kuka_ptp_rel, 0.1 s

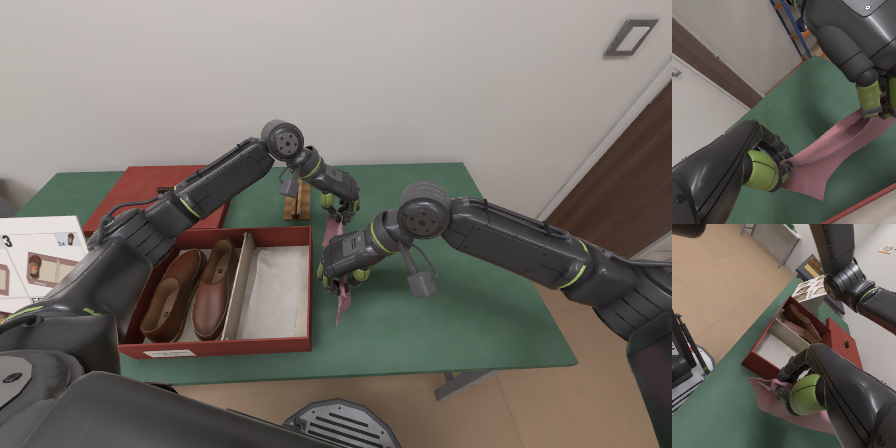R joints 69 22 -78 109 87 -65 -24, 329 65 158, 0 1 -100, -27 96 1, 0, tips 16 43 122, 21 58 125, 4 59 124, -13 54 121, -28 56 109. L joints 56 36 -50 92 83 -75 -32, 498 112 158, 0 -1 -100, -26 97 -1, 0, tips 16 -43 122, 21 -56 125, 5 -52 124, -13 -49 121, -27 -51 110. Torso joints 453. Base. Head 14 49. Camera 93 20 619, 63 16 -76, 25 -97 0

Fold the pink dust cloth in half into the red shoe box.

R: PTP_REL {A1 -0.01, A2 -0.01, A3 0.00, A4 -0.08, A5 0.04, A6 0.00, A7 -0.07}
R: GRIP(0.0)
L: PTP_REL {A1 0.01, A2 -0.04, A3 -0.01, A4 -0.10, A5 0.01, A6 0.00, A7 -0.06}
SET_base({forward -7.8, left -0.9, turn_left 0.50})
